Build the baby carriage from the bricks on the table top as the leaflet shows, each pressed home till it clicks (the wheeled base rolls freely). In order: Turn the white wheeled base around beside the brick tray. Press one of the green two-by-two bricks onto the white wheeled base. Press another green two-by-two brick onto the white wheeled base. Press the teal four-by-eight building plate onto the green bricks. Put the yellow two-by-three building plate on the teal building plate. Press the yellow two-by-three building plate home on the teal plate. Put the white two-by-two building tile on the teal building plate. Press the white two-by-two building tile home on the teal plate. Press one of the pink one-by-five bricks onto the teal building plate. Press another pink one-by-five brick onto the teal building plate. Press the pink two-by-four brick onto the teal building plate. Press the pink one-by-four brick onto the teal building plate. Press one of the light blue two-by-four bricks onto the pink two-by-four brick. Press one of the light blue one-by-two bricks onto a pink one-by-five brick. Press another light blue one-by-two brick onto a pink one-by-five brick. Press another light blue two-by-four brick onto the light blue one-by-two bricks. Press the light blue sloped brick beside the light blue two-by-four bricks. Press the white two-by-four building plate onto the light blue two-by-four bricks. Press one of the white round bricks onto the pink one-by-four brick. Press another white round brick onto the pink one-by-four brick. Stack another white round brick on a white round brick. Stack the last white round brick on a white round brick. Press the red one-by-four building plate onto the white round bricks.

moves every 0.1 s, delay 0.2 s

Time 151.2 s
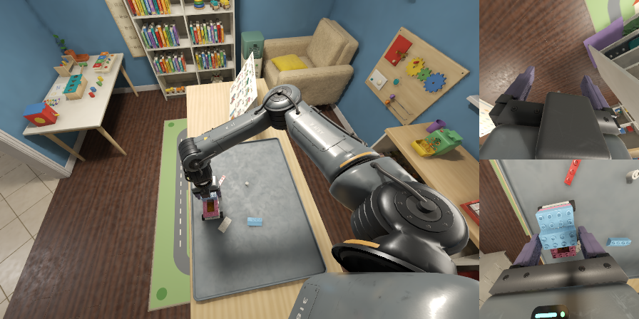C558 R466678323500600500599500514072e529580348 L401683119500600500558500582094e433545108 E445558

hold
hold
hold
R500495500
R501490500500499500511
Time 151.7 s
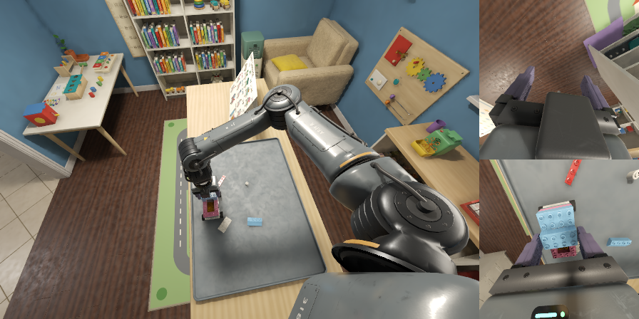C558 R466678323500600500599500514068e529580348 L401683119500600500558500582094e433545108 E445558

R502484500500497500500
R504482498500494500500e502483503
R509488496500485499500e502480503
R514495494500475499500e505487503
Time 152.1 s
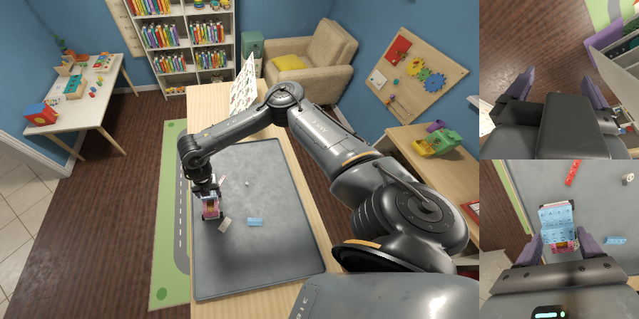C558 R467671323499600500598500519079e530575349 L401683119500600500558500582094e433545108 E445558

R519499491500467500500e510492504
R522500490500463500500
R523500490500462500500
R523500490500461500500
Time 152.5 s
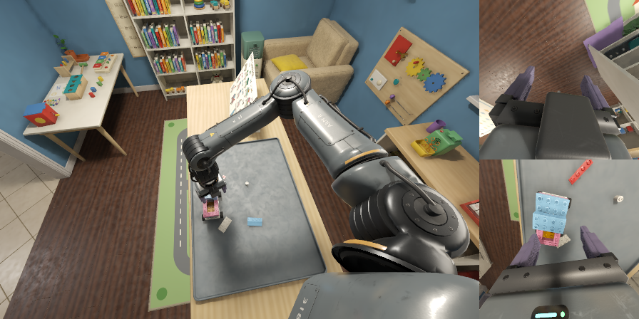C558 R475670319500600500579500561079e534571351 L401683119500600500558500582094e433546107 E445558

R523501489499461500500
R523501490500461499500
R522500490500461499500e510495503
R522499490500462500500e511493503
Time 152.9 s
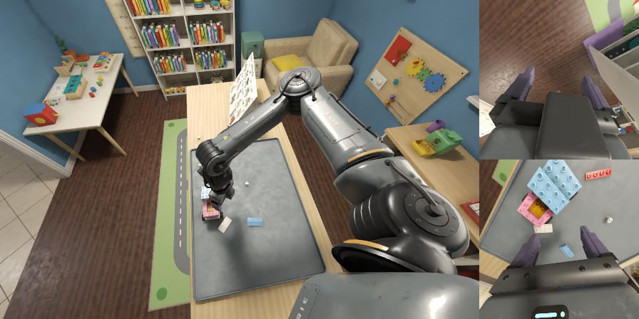C558 R485670315500600500530500595079e539570352 L401683119500600500558500582094e433546107 E445558

R523500490500462500500
R524502490500461500500
R522505490500461500500
R522511490500461499500
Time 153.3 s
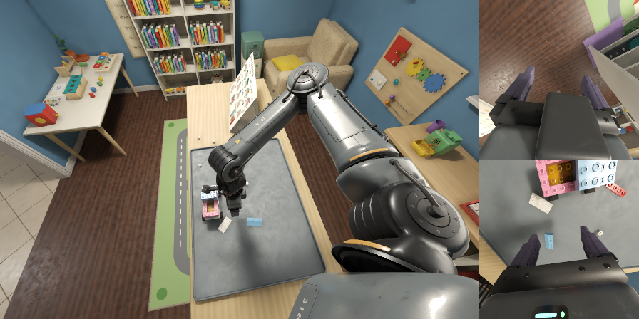C558 R495671310499600500471499596079e544568353 L401683119500600500558500582094e433546107 E445558

R522520489499461499500
R523528489499461500500
R523532490500461500500
R522533490500462500500e509522500
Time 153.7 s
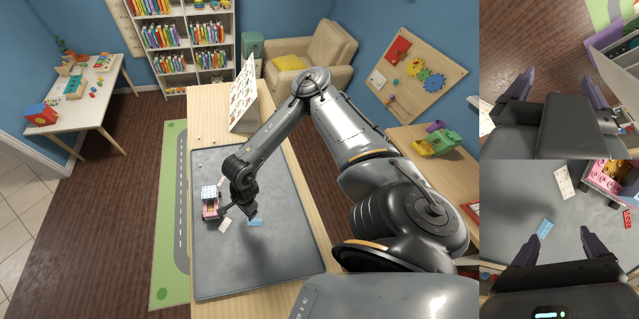C558 R505679306500600500422500562079e548573354 L401683119500600500558500582094e433546107 E445558

R519530491500466501500
R518525493500471500500
R511516496500481500500
R505508498500491500500
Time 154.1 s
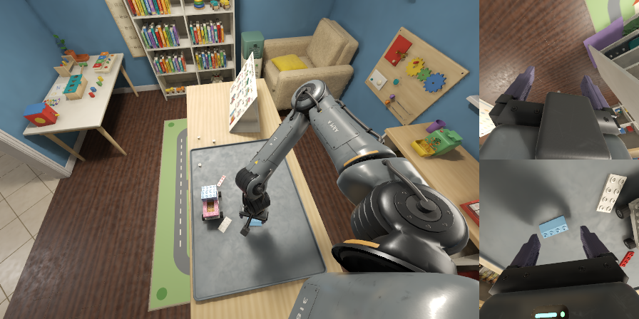C558 R514692302500600500401500515079e550581353 L401683119500600500558500582094e433545108 E445558

R502503499500496500500
hold
hold
hold
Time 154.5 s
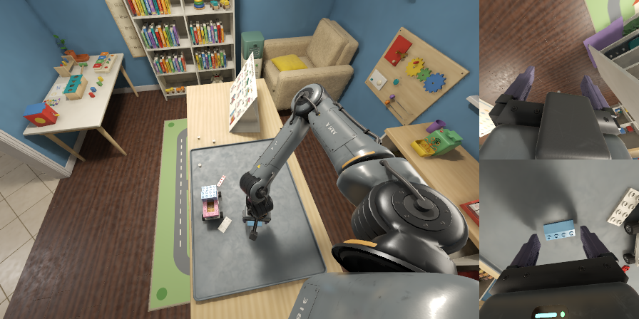C558 R516694301500600500400500506079e551582353 L401683119500600500558500582094e433546108 E445558

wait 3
R499506500
R499512500500499500500
R499515499
R500515500500500500460
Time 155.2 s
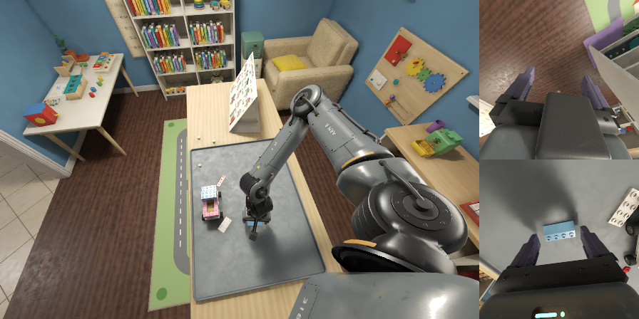C558 R516697301500600500400500505079e550584352 L401683119500600500558500582094e433546107 E445558

R500511500500500500460
R500505500500500500460
hold
R500500500500500501460
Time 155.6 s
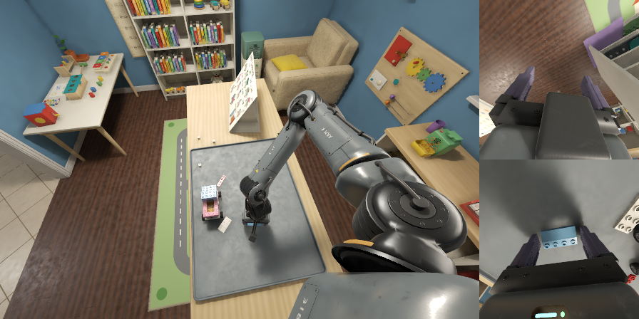C558 R515702301500600500400500505069e549587351 L401683119500600500558500582094e433546107 E445558

R500500500500500501490
R501500500500500500490
R500500500500500500490
hold
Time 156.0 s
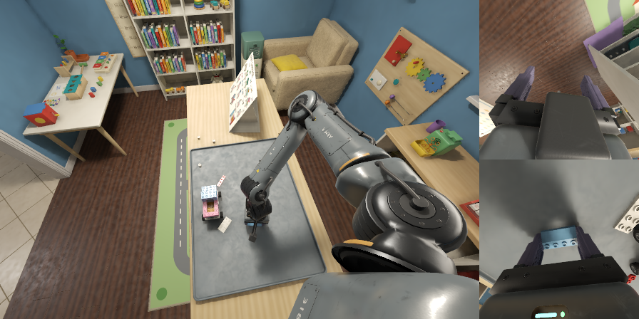C558 R515702301500600500400500505062e549587352 L401683119500600500558500582094e433546107 E445558

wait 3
R499497501500502500500
R496492503500506500500
R490480506500516500500
R485468509500526499500
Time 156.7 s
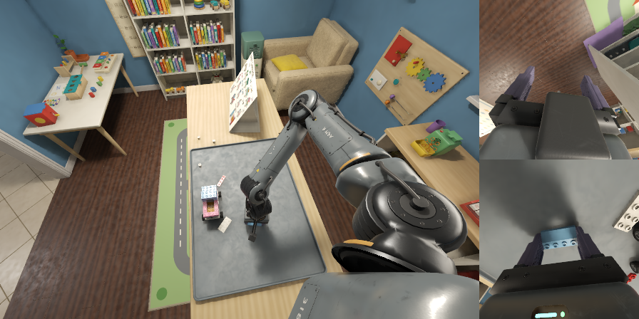C558 R515700301499600500400499510062e550586352 L401683119500600500558500582094e433546108 E445558

R481458512500533499500
R478453513500537500500e499474504
R477454514500538500500e497473503
R476458515500539499500
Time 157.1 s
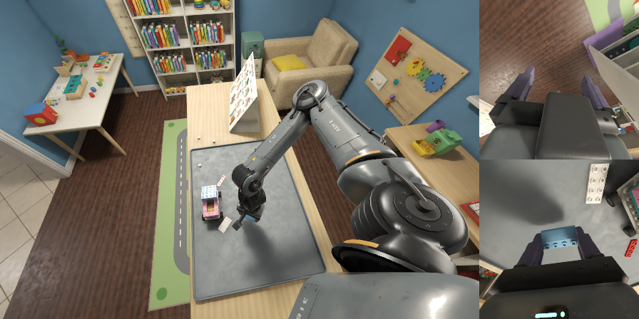C558 R507683306499600500416500554062e551577354 L401683119500600500558500582094e433546108 E445558

R477470514500539499500
R477482514500539500500
R477492513500539500500
R476498514500539500500
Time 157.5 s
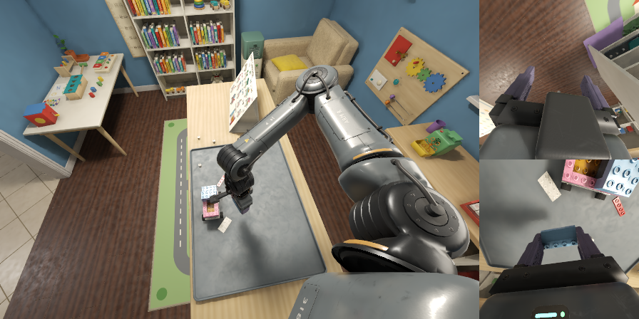C558 R496669313500600500462500592062e549570354 L401683119500600500558500582094e433545107 E445558

R476500514500539500500e487500498
R477500514501539500500e487500498
R477500514501539500500e488502498
R477500514500539501500e487502497
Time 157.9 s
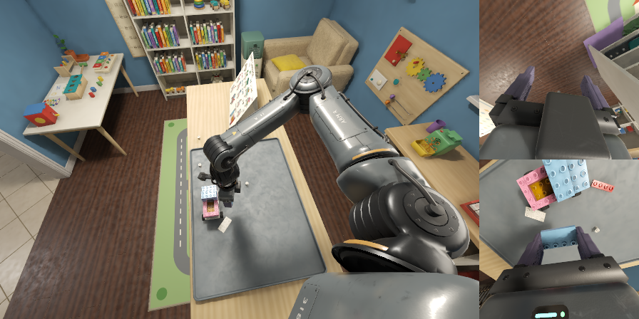C558 R486668319500600500521500598062e543570353 L401683119500600500558500582094e433545108 E445558

R477500514500539501500
R477500514500539500500
R477500513500539500500
R477500514500538500500
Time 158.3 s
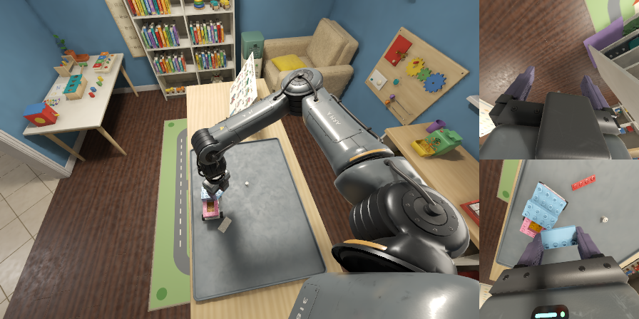C558 R476668325500600500573500569062e538572352 L401683119500600500558500582094e433545108 E445558

R479501513500534500500
R483502510501529500500e487498496
R489504506501519500500e490495497
R494505504500510500500e495497498
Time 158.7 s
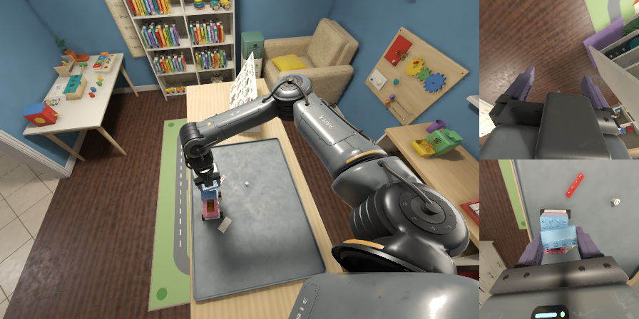C558 R467669331500600500597500523062e532573350 L401683119500600500558500582094e433545108 E445558

Re498498499
hold
hold
R500500500
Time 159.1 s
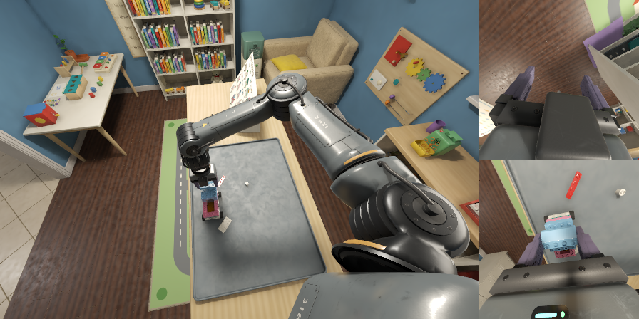C558 R465670332500600500599500514062e530572349 L401683119500600500558500582094e433546107 E445558

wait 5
R500504500
R500509500
R500511500
R500511499
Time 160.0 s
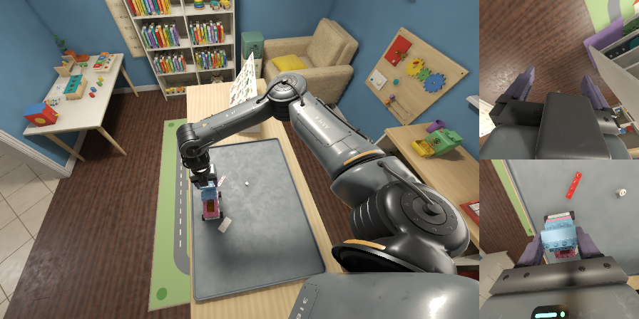C558 R465671332500600500599500514062e529573349 L401683119500600500558500582094e433546107 E445558

R500509499
R500506499
R500504499
R500504500
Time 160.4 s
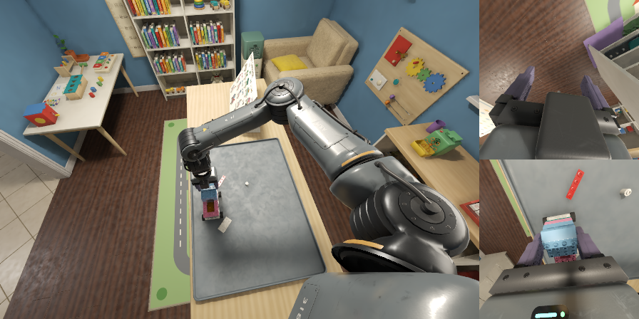C558 R465676331500600500599500514062e529576349 L401683119500600500558500582094e433546107 E445558

R501505500
R502506499
R503506498
R503506498
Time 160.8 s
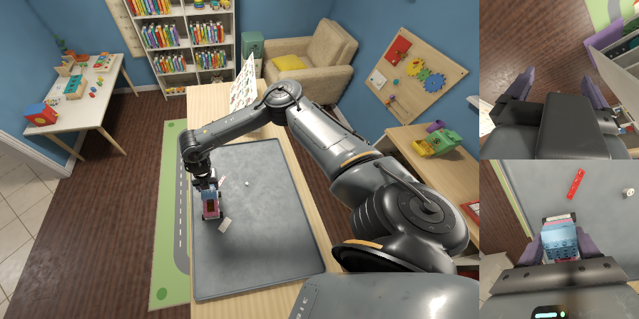C558 R465677331500600500599500514062e529576349 L401683119500600500558500582094e433546107 E445558

hold
hold
R503509499
R504511498499500499500
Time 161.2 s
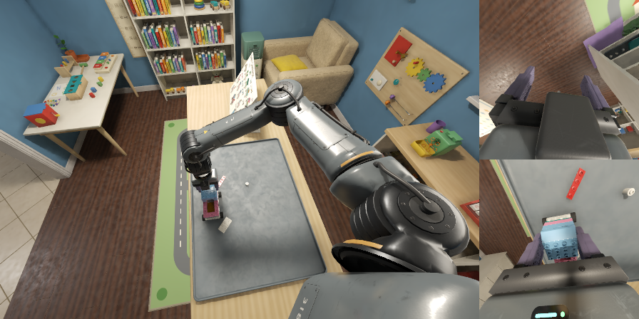C558 R465677331500600500599500514062e529576349 L401683119500600500558500582094e433546107 E445558

R505512497
R505513498
R505513497500500499500
hold
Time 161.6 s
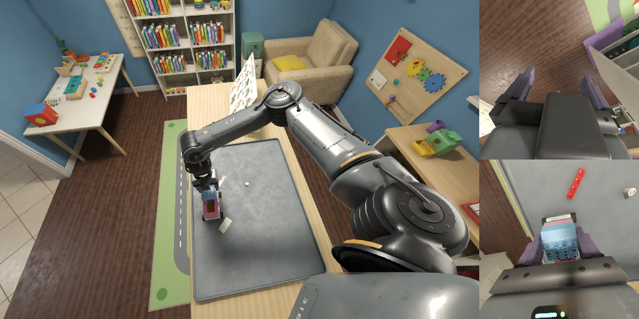C557 R465678331500600500599500514062e529577348 L401683119500600500558500582094e433546107 E445558

hold
hold
R503507499500500499510
R501502500500500500506
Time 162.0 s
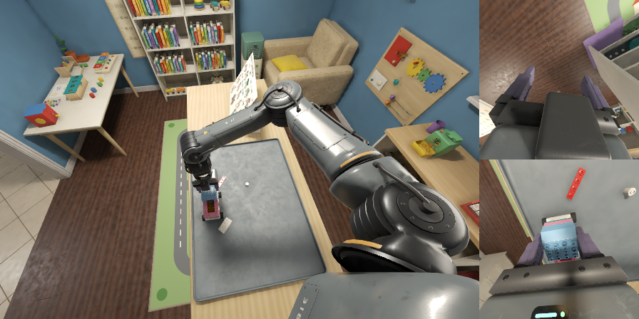C557 R465678331500600500599500514062e529577348 L401684119500600500558500582094e433546107 E445558

hold
R501501500
hold
hold
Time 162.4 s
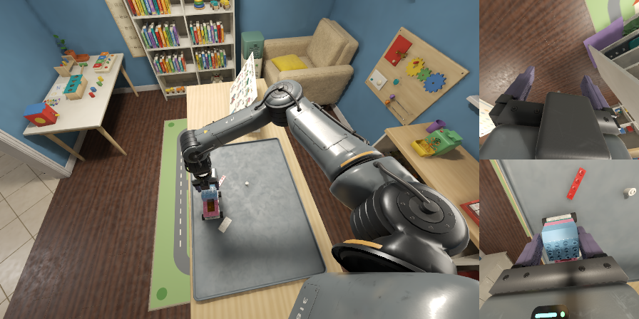C558 R465678331500600500599500514068e529577349 L401683119500600500558500582094e433546108 E445558

R499500500
hold
hold
hold
R500496500
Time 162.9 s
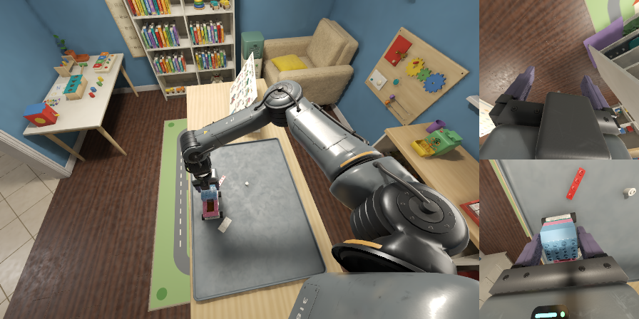C558 R465678331500600500599500514068e529577348 L401683119500600500558500582094e433546107 E445558

R501491499500500500511
R502483497500498500500
R504477493500495500500
R510480482500487500500
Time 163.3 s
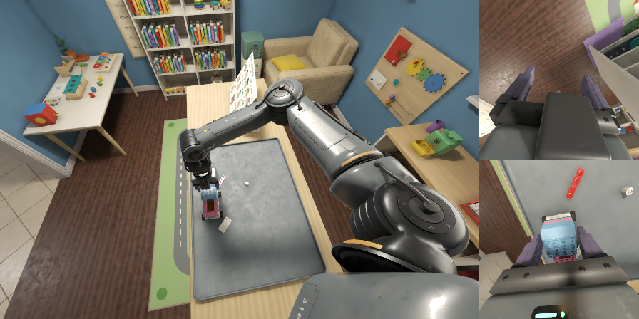C558 R466674330500600500599500515069e530575349 L401683119500600500558500582094e433546108 E445558

R517490470500478500500e503490502
R522504459500470500500
R526517453500466500500
R527526453500466500500
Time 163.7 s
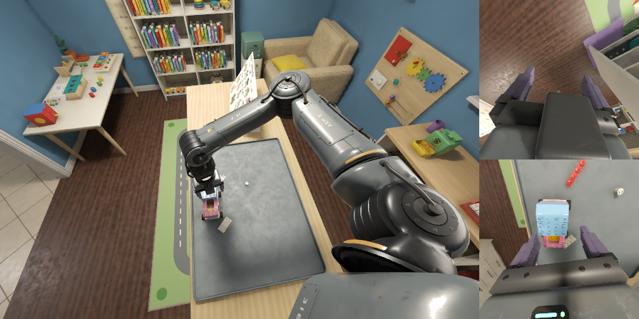C558 R472669318500600500589500545079e531571350 L401683119500600500558500582094e433546107 E445558

R523530458500469500500
R517532470500478500500
R510533482500487500500
R504529492500494500500
